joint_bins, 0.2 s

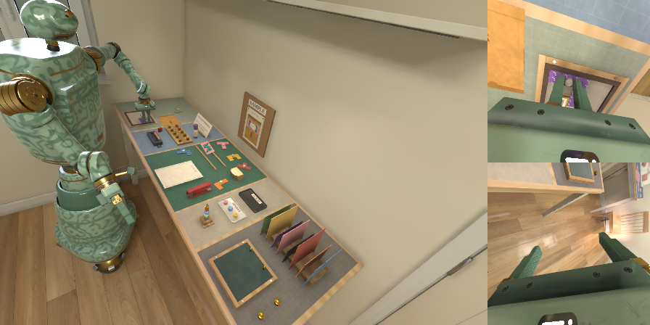R joints 25 -9 42 126 135 101 63, 436 -502 145, 56 -49 -67, 31 -63 72, 110. L joints 82 95 -116 129 81 -69 4, 258 412 23, 0 -1 -100, -85 -53 0, 18. Torso joints 327. Base. Camera 671 -994 777, 17 79 -59, 98 -9 15

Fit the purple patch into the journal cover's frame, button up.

128 128 128 128 128 128 128 255 133 125 138 135 142 111 138 50 128 128 128 128
